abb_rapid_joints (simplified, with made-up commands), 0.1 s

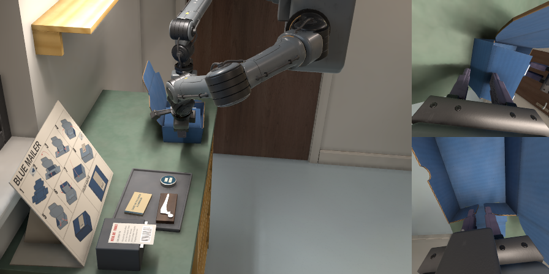R joints 90 22 -112 99 -69 0 72, 438 -96 68, -5 0 -100, 100 8 -5, 23. L joints 84 54 -113 113 -34 4 -32, 421 126 79, 5 -59 -81, 6 -81 59, 43. Torso joints 607. Base. Camera 223 1694 993, 6 -86 -51, -100 -9 3
T_ROB_R: MoveAbsJ [90.3,22.2,-111.8,99.2,-69.0,-0.1,71.8], v10, fine, tool0;
T_ROB_R: g_MoveTo 22.8;
T_ROB_L: MoveAbsJ [83.8,54.3,-112.8,113.4,-34.2,4.3,-31.5], v10, fine, tool0;
T_ROB_L: g_MoveTo 43.3;
Set_torso [606.7];
Set_base [0.0,0.0,0.0];

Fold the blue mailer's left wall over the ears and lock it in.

T_ROB_R: MoveAbsJ [89.4,22.2,-112.6,98.8,-68.4,-1.0,71.5], v50, fine, tool0;
T_ROB_R: g_MoveTo 26.4;
T_ROB_L: MoveAbsJ [86.8,45.4,-112.2,113.3,-43.0,-2.2,-22.5], v400, fine, tool0;
T_ROB_L: g_MoveTo 48.0;
Set_torso [605.7];
Set_base [0.0,0.1,0.0];
